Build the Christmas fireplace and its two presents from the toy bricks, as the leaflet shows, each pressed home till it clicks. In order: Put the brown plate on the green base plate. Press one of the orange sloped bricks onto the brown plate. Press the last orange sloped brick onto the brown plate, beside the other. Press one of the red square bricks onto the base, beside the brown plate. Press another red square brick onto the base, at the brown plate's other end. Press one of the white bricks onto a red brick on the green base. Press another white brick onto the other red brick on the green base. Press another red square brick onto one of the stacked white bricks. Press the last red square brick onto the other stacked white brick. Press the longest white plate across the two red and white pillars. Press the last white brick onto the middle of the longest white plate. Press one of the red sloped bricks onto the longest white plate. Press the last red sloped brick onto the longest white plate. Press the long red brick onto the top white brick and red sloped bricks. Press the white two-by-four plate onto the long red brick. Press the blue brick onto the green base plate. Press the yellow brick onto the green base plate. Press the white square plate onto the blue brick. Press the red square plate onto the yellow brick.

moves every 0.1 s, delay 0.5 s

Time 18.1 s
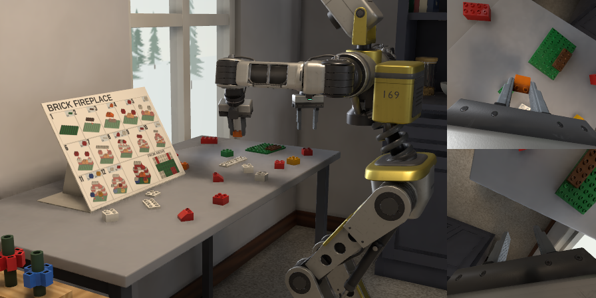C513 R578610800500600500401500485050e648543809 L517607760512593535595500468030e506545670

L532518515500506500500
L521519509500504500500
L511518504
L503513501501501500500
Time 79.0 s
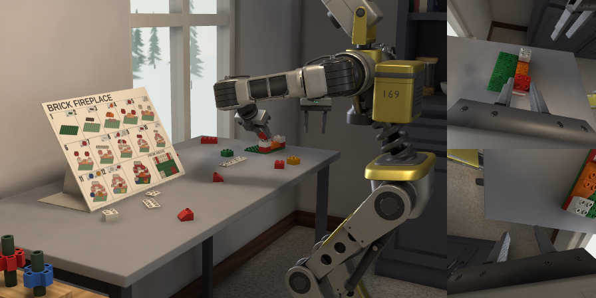C513 R583610783500600500401500513050e649543808 L536609763544570557579500439030e504559660

L501511500
L500507500
L500502499
hold
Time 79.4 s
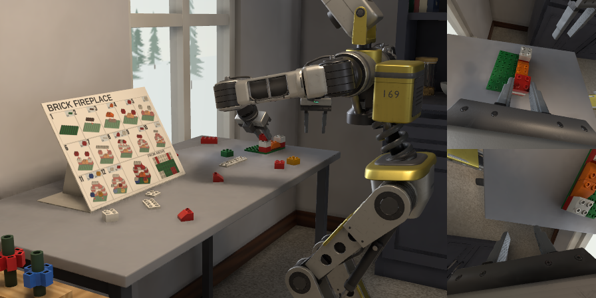C513 R583610783500600500401500513050e649543808 L536611763543570557580500440030e504560660

hold
R500499500 L500501499499500500519
hold
hold
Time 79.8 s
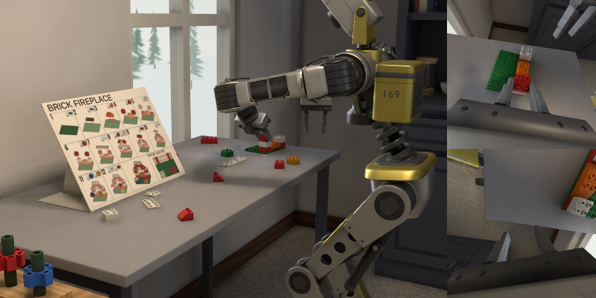C513 R583610782500600500401500513050e649543808 L536611763543569558580500440030e504560660

hold
hold
hold
R499500498 L500498500
R494499489500497500500 L499488499
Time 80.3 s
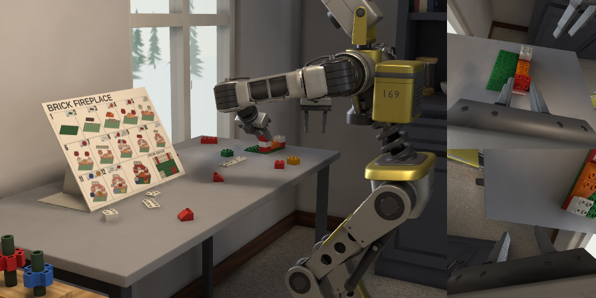C513 R583610783500600500401500513050e649543808 L536611763543569558580500440030e504560660

R488498478500494500500 L495477494500498500500e494481492
R481496466500489500500 L486475480500495501500
R477496457500484500500 L478480465499493501500
R474496452500477500500e432482502 L472486456499491500500
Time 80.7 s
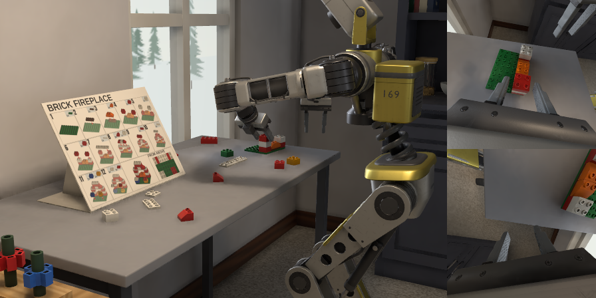C513 R583610782500600500401500513050e649542808 L536611762543570557580500440049e504560660

R474495452499471500500e431482495 L471491454499490500500
R474495453500465500500 L471494453498489501500
R475496454500460500500 L470496453498487501500
R475497454499458500500 L469497453497484501500
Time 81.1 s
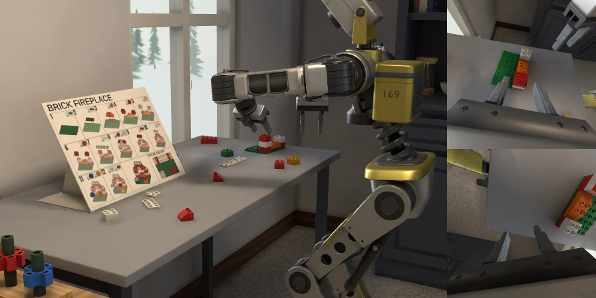C513 R576609769500600500400500497050e632538811 L531602754539570559583500445049e501552651

R475498455499458500500 L469498453497482501500
R475499454500460500500e446496469 L468498453497480500500
R474500453500462500500e449498464 L468500452496478500500
R473503453500468500500e454503463 L468500452496475500500
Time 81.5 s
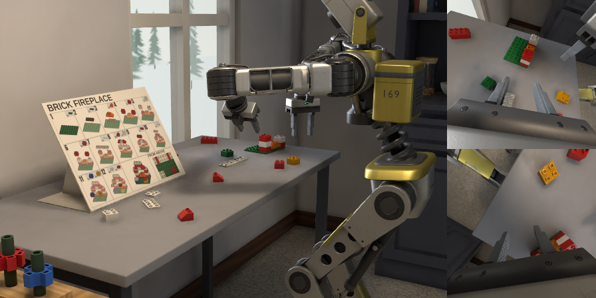C513 R565607749500600501414500450050e602532807 L518599734528572564592500460049e501547628

R475507455499475500500e460507462 L468501452495473500500
R479513461499483501500 L467501451495470500500
R484518471500489501500 L467501451495468499500
R491519484500494501500 L467501450495467498500
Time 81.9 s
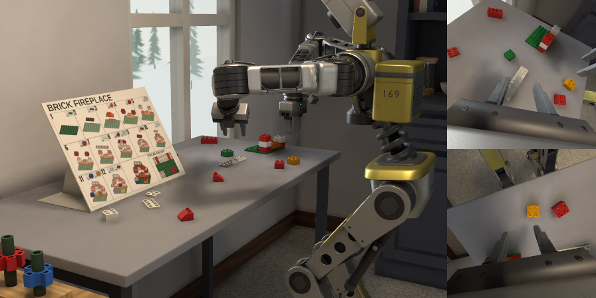C513 R554606729500600501457501410050e579530793 L505598713508575566599500489049e507544607

R496516493499496500500 L467502449495467498500
R499509498 L468502449495466497500
R500504500500500500500 L469503448495465496500
L469503448496465496500
